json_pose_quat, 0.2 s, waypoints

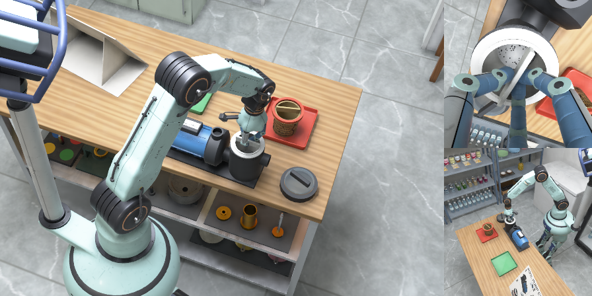R 454 -132 167, -6 3 -100, 99 11 -5, 3, tips 0 -14 147, 6 4 147, -6 4 146. Base. Camera -503 -555 1625, 50 27 -82, 50 -86 2
{"arm": {"position": [0.454, -0.132, 0.167], "rotation": [0.030, -0.668, -0.743, 0.009], "gripper": 0.003, "thumb": [0.000, -0.014, 0.147], "index": [0.006, 0.004, 0.147], "middle": [-0.006, 0.004, 0.146]}, "base": [0.000, 0.000, 0.000]}

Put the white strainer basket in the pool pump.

{"arm": {"gripper": 0.009, "thumb": [0.000, -0.018, 0.147], "index": [0.010, 0.005, 0.147], "middle": [-0.010, 0.006, 0.146]}}
